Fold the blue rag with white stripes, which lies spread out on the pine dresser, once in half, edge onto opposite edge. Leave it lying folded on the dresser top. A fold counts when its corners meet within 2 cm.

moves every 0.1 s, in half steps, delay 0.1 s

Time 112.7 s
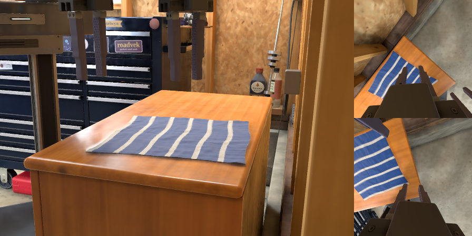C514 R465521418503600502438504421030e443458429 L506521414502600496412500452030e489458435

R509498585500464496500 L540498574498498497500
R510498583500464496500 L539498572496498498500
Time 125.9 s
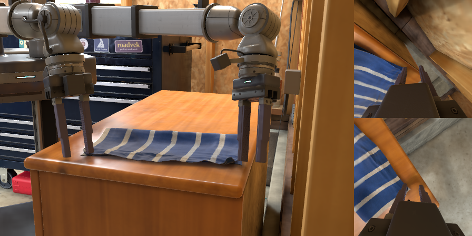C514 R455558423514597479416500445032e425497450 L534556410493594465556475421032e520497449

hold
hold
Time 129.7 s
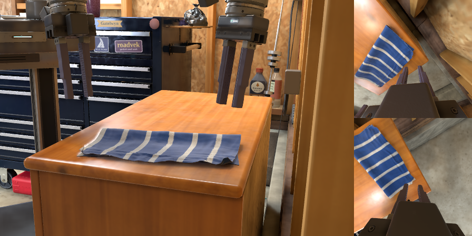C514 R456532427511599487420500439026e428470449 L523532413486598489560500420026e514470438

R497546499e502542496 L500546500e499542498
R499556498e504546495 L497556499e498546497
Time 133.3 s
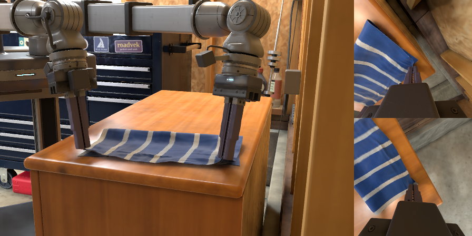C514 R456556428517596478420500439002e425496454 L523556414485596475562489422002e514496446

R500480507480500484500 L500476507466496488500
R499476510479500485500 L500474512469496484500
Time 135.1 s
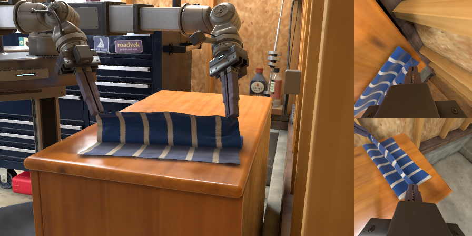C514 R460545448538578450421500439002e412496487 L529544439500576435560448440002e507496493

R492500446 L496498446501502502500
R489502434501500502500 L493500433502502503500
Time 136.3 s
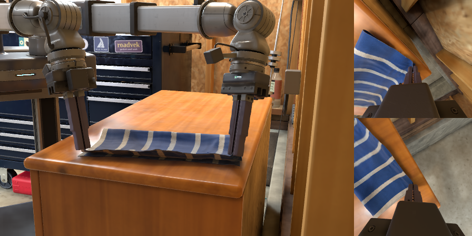C514 R457556425517596479420501440002e426496452 L527556415486595473560486421002e517496449

R497502499506500506500 L499502503
hold
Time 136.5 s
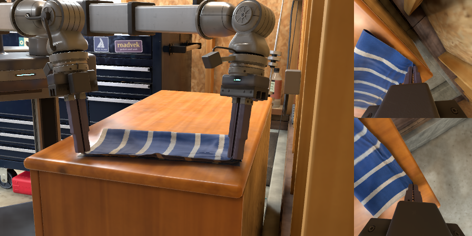C514 R457557424513598484420501441002e428496448 L527557415488597478560489421002e516496446

R497498502
hold
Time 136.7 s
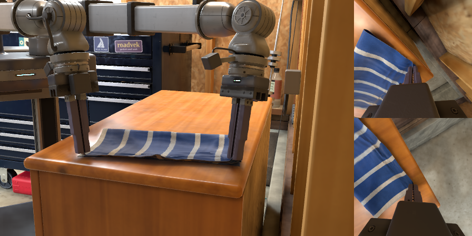C514 R457557424512598485420501440002e429496448 L527557415488597479560490420002e516496445

hold
R497498502
R495498503501502502500 L502498503
R493500504
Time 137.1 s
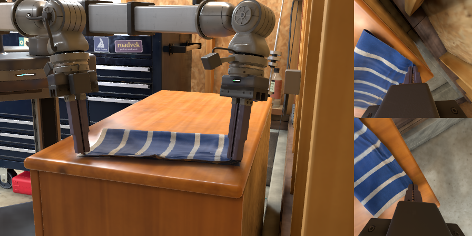C514 R457557424512598485420501440002e428496448 L527557415488597479560490420002e516496445

R493500504501500502524 L502498503499500498524
L502498503
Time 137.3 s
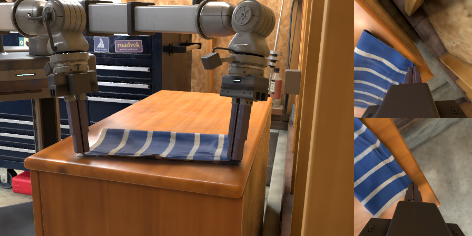C514 R457558425512598486419501441002e429496448 L527557415488597479560490420002e516496445

R497498502
hold
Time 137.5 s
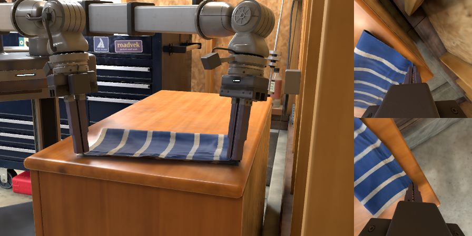C514 R456558425511598486420501440002e428496448 L527557415488597479560490420005e516496446

hold
hold
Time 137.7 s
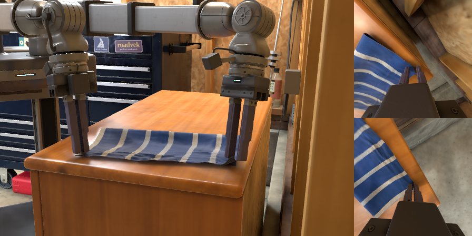C514 R456558425511598486420500440009e428496448 L527557415489597479560490420023e516496446

hold
hold
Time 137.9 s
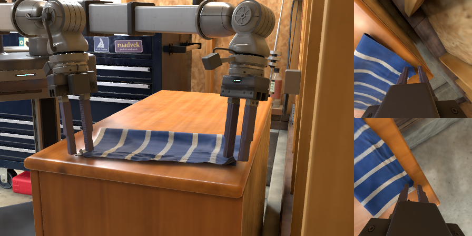C514 R456558425511598486420500440026e428496448 L527557415489597479560490420026e516496446

R497498499
R493498497 L502498496
R488498493503500501500 L507498488
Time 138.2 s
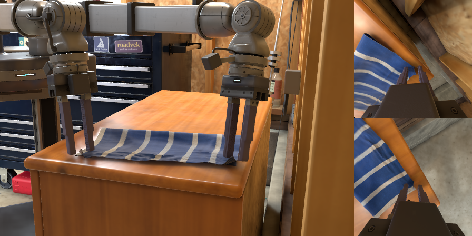C514 R456558425511598486420500440026e428496448 L527557415489597479560490420026e516496446

R484498489 L511498484
R480498487502500503500 L512498481502500499500
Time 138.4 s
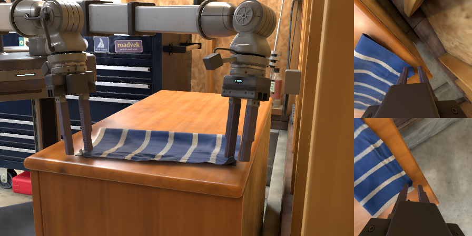C514 R455558425511598486420501440026e428496447 L528557414489597479560490420026e517496445

R480500487503500505500 L513500483505500497500
R483500487508500505500 L511502484510500494500
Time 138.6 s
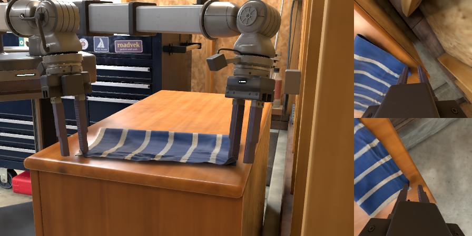C514 R453558423510599487420500440026e426496446 L530557412489597479560490420026e518496443

R490502492513500509500 L506506491520500490500
R495502496517500513500 L501506497525500487500
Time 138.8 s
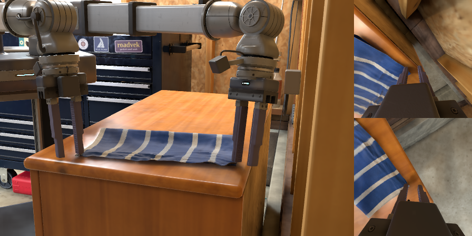C514 R451558422508599490420500440026e426496443 L531558411491598483559491420026e519496439

R500502500515500512500 L497504499523498488500
R498498501510500508500 L498500501517498489500
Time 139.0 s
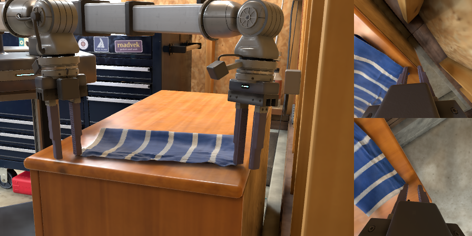C514 R451559421504600496420500440026e429496439 L531558410496600492559496419026e517496434

R498498501505500504500 L498498501510500494500
R498498501
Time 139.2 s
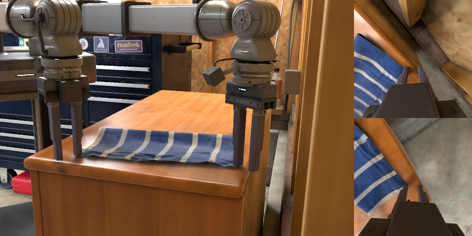C514 R451559421500600500420500440026e431496437 L531559410499600498560499420026e515496430

hold
L500496500
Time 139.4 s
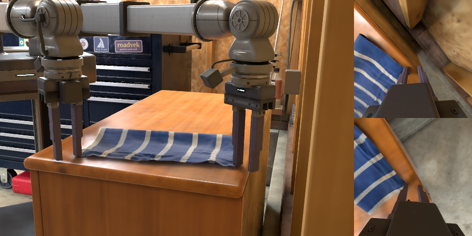C514 R451559421500600501420500440026e431496436 L531559410500600500559500420026e514496429

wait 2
R500498500
L499498503
hold
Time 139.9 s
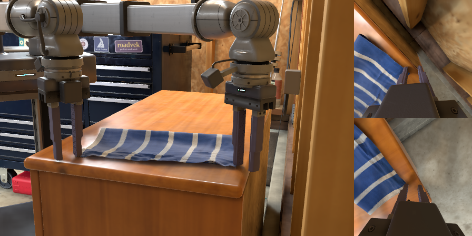C514 R451559421500600501420500441026e431496437 L531559410500600500559500420026e514496429

hold
hold
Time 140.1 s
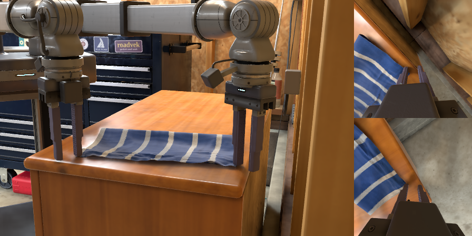C514 R451559421500600500420500440026e431496436 L531559410500600500559500420026e514496429

R500494500 L500494500
R500484500e502486499 L498482501e503486501
R498468501e502470499 L498468501e501470502
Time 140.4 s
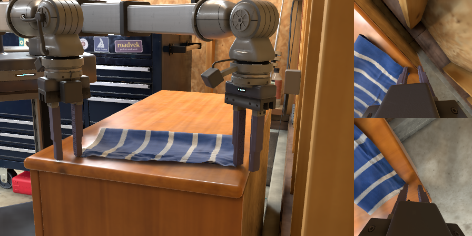C514 R451559421500600500420500440026e431496436 L531559410500600500559500420026e514496429

R498452501e500460500 L498452501e501460502
R498442501e502456499 L500442500e502456499
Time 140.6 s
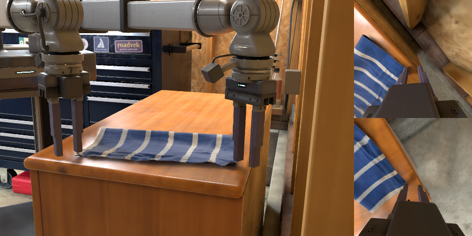C514 R451556421500600501420500440026e431493436 L531556410500600500559500420026e514493429

R498440501e502454499 L500438500e502454499
R498440501e502456499 L498440501e500456500
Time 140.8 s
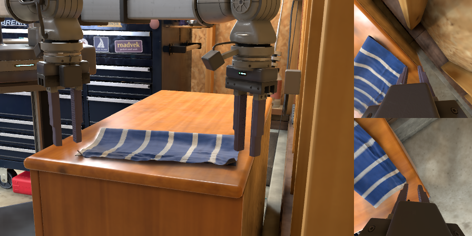C514 R451551421500600500420500440026e431488436 L531551410500600500559500420026e514488429

R500438500e502456499 L498438501e501456502
R500440500e502456499 L498440501e500456500
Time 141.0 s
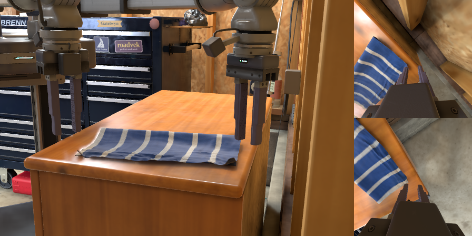C514 R451546422500600501420500440026e431483437 L531546410500600500559500420026e514483429

R498440501e502456499 L498438501e502456499
R498440501e500454500 L497440499e502454499
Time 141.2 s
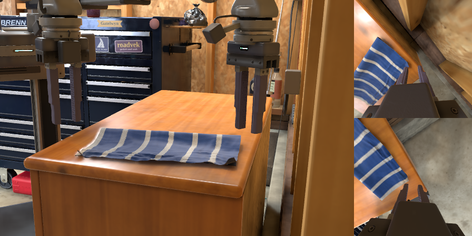C514 R451542421500600501420500440026e431478436 L531542410500600500559500420026e514478429

R498448501e502456499 L497448499e502456499
R498462501e501464497 L500462500e502464499
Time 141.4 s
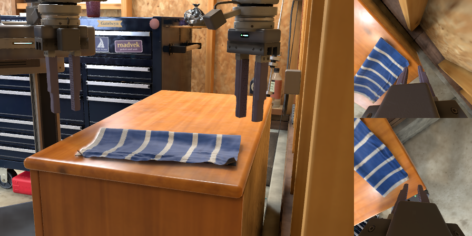C514 R451536422500600501420500440026e431473437 L531536410500600500559500420026e514473429

hold
hold
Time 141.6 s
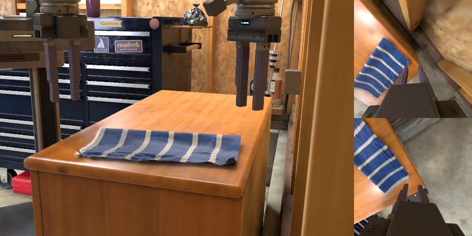C514 R451531422500600501420500440026e431469437 L531531410500600500559500420026e514469429

hold
hold
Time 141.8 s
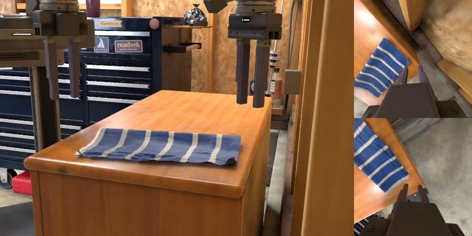C514 R451531422500600501420500440026e431468437 L531531410500600500559500420026e515468429

hold
hold
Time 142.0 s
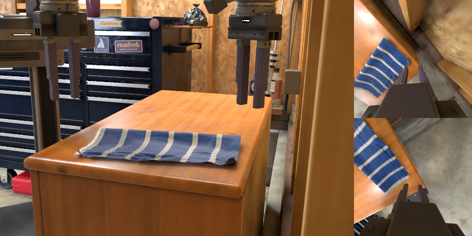C514 R451531422500600501420500440026e431468437 L531531410500600500559500420026e515468429

hold
hold
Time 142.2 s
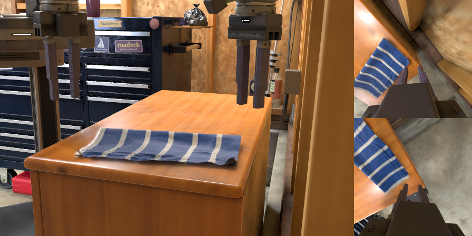C514 R451531422500600501420500440026e431468437 L531531410500600500559500420026e515468429

hold
hold
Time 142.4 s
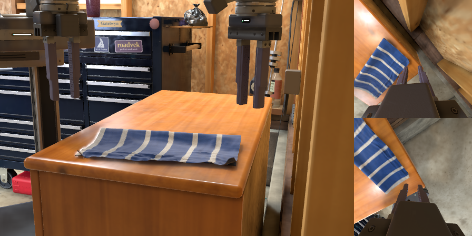C514 R451531422500600501420500440026e431468437 L531531410500600500559500420026e515468429

hold
hold
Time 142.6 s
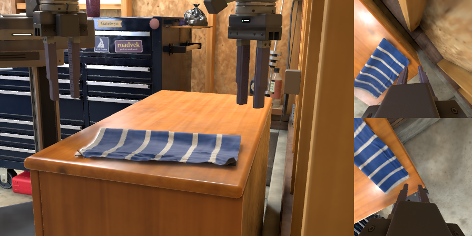C514 R451531422500600501420500440026e431468437 L531531410500600500559500420026e515468429

done
